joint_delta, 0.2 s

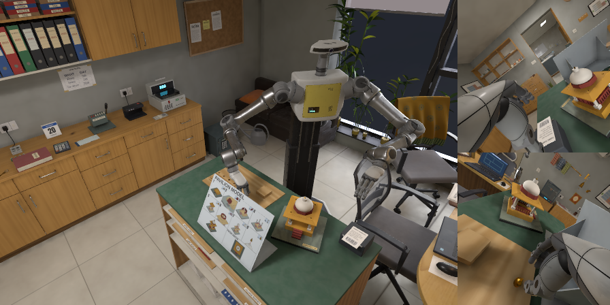R joints -11 57 3 107 71 -57 -24, 476 -532 88, 0 1 -100, 87 48 1, 33, tips 15 26 134, 26 76 136, 7 75 136, -11 43 71. L joints 49 44 -61 104 32 -32 36, 697 29 232, 28 -31 -91, -62 67 -42, 104, tips 9 10 133, 25 -112 135, 6 -113 135, -11 -113 131. Torso joints 914. Base. Camera 1665 -641 1183, -83 3 -56, 7 100 -5

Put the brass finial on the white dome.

R502486484484482513492501t500499500i500500500m500501500r500500500 Lt500500500i500500500m500500500 B500500500
